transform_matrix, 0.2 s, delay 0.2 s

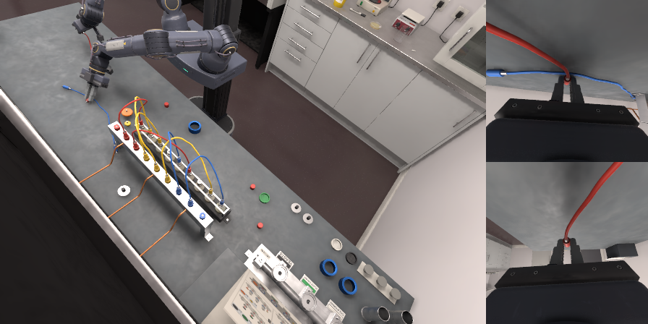R 443 -446 75, 11 -69 -71, 99 16 0, 12. L 648 -67 18, 66 21 -72, -30 95 0, 11. Base. Camera 909 919 956, -49 -24 -84, -66 73 18
right matrix: -0.114 0.988 0.105 0.443 0.705 0.155 -0.692 -0.446 -0.700 -0.005 -0.714 0.075; gripper: 0.012
left matrix: -0.684 -0.302 0.665 0.648 -0.214 0.953 0.213 -0.067 -0.698 0.004 -0.716 0.018; gripper: 0.011
base: 0.000 0.000 0.000

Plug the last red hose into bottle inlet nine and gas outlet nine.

right matrix: -0.136 0.988 0.074 0.446 0.846 0.155 -0.511 -0.436 -0.516 -0.007 -0.856 0.090; gripper: 0.000
left matrix: -0.812 -0.308 0.495 0.631 -0.262 0.951 0.162 -0.074 -0.521 0.002 -0.853 0.056; gripper: 0.000
